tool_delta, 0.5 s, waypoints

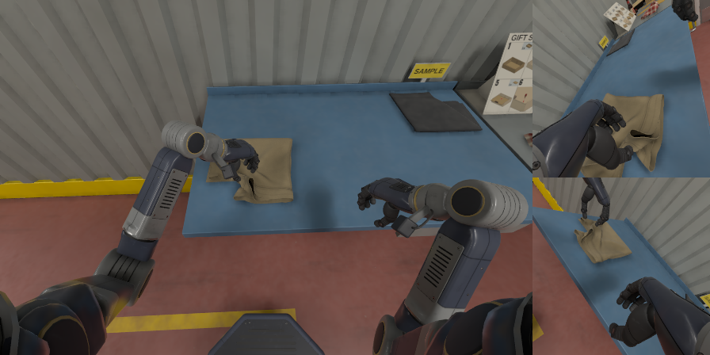R 254 494 266, 0 100 0, -41 0 91, 34, tips 15 22 124, 21 71 125, 4 71 125, -12 72 121, -27 74 109. L -61 519 411, 4 100 4, -74 5 -67, 34, tips 15 -22 124, 21 -71 126, 4 -71 126, -13 -72 122, -27 -74 109. Base. Head 0 53. Camera 1447, 0 80 61, 100 0 0

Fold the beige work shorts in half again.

R500500500500500500501t500500500i500501500r500500500l500500500 L501488524495500506499t500500500i500500500m500500500r500500500l500500500 B500500500 E500500
